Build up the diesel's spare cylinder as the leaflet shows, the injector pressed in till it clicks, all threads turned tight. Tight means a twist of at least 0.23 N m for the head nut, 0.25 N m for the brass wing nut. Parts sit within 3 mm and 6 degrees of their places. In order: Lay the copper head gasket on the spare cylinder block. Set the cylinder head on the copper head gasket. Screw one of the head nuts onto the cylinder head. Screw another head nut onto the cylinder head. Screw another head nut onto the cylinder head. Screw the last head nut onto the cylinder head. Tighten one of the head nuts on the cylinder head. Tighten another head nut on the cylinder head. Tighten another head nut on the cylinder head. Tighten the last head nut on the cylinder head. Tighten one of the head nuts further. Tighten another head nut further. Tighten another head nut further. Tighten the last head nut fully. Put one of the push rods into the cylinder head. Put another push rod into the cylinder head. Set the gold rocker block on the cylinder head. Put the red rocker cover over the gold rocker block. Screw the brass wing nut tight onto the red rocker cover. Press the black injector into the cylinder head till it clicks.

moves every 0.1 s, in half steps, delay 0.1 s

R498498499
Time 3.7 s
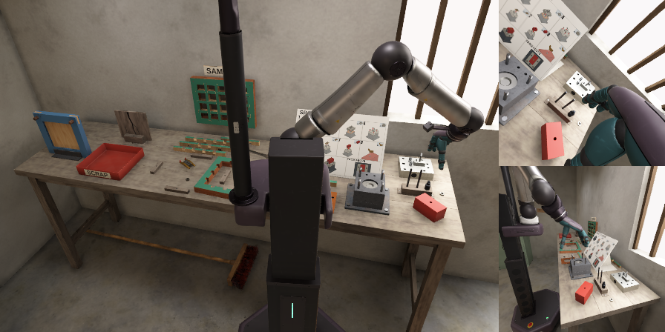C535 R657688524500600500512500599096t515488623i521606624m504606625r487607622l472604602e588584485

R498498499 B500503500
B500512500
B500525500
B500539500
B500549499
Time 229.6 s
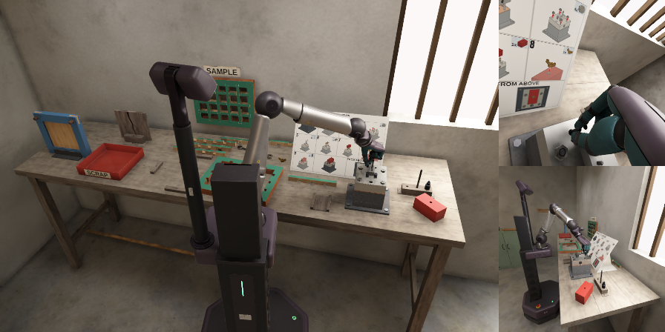C535 R615724572500600500589500547000t514537625i516556626m506544566r490541559l478541553e510641548

Rt500497500i500503500
Rt500495500i500505500
Rt500490499i499510499m500500502r500500502l500499502
Rt501493499i499508499r500500503l500499504
Rm500500502r500500504
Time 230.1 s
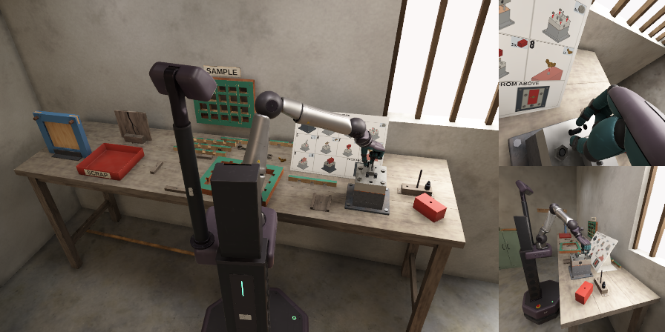C535 R615724572500600500589500547009t514529625i516563625m506544567r490541560l478540555e510641548

Rt501500500i499501500m500500502l501500504
Rt500501500m500500502r500500502
R498496499m500500502r500500502
R499484497m500500502
R499466497m500500502
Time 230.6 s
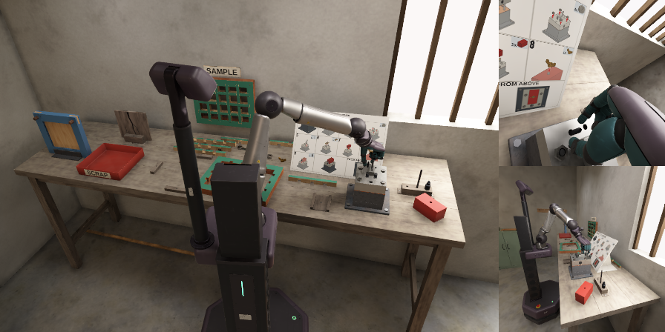C535 R615723572500600500589500547012t515528624i515566625m506543570r490541565l479540559e510641548

R502442497i500499500m500500502r500499501
R511424497500502500500m500500502
R541422494500508500500m500500502
R574434488500514500500
R604468485500518500500m500501501
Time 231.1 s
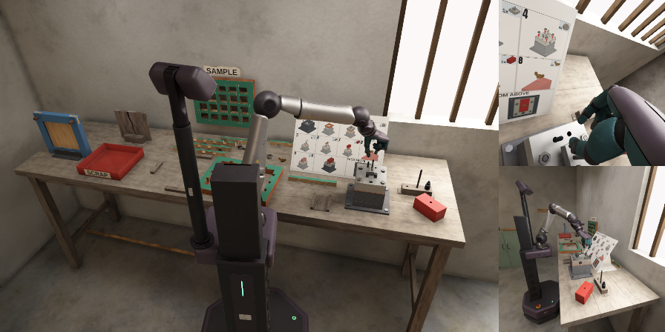C535 R619711572500600500590500544011t515528624i515566625m506543573r490540566l479540559e509640547

R620500483500522500500
R627526482500524500500
R627534482500524500500e614586528
R627536482501524498500e615592515
R625536481501524498500e616600501
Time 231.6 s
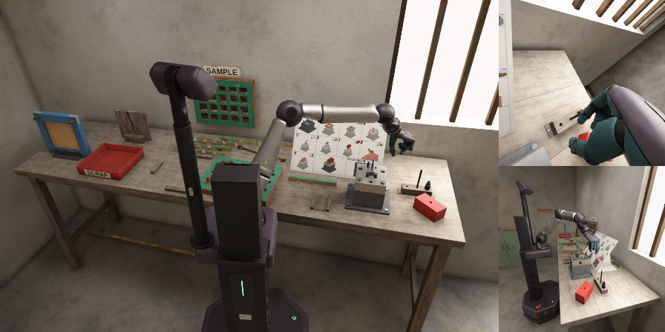C535 R645712569500600500596500529011t515528624i515566625m506544574r490540566l479540559e529653554

R621538481501522498500e614606484
R611542482501520498500
R580544487501514498500
R545544494501510498500
R517528499
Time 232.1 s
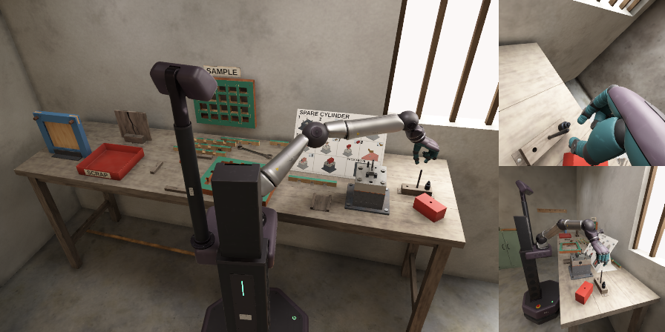C535 R668721565499600500599501515011t515528624i515566625m506544574r490540566l479540559e552675551

R503514499
hold
hold
hold
R498520499
R498540499
